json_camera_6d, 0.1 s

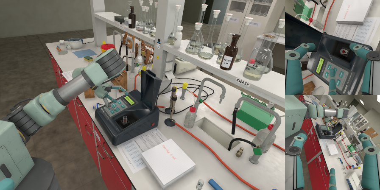R -209 188 239, 16 -27 95, 98 -5 -18, 142, tips 0 -82 147, 71 41 147, -71 41 147. L -132 35 956, 70 55 45, -14 73 -67, 101, tips 0 59 147, 51 -29 147, -50 -29 147. Camera 1723, 5 -83 -56
{"right": {"position": [-0.209, 0.188, 0.239], "rotation": [-0.091, -0.961, -0.262, 0.983, -0.046, -0.176], "gripper": 0.142, "thumb": [0.000, -0.082, 0.147], "index": [0.071, 0.041, 0.147], "middle": [-0.071, 0.041, 0.147]}, "left": {"position": [-0.132, 0.035, 0.956], "rotation": [0.701, -0.411, -0.583, -0.136, 0.726, -0.675], "gripper": 0.101, "thumb": [0.000, 0.059, 0.147], "index": [0.051, -0.029, 0.147], "middle": [-0.050, -0.029, 0.147]}}

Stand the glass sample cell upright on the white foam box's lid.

{"right": {"position": [-0.208, 0.188, 0.239], "rotation": [-0.092, -0.961, -0.261, 0.983, -0.046, -0.176], "gripper": 0.142, "thumb": [0.000, -0.082, 0.147], "index": [0.071, 0.041, 0.147], "middle": [-0.071, 0.041, 0.147]}, "left": {"position": [-0.143, 0.088, 0.983], "rotation": [0.689, -0.311, -0.655, -0.188, 0.796, -0.576], "gripper": 0.101, "thumb": [0.000, 0.059, 0.147], "index": [0.050, -0.029, 0.146], "middle": [-0.050, -0.030, 0.147]}}
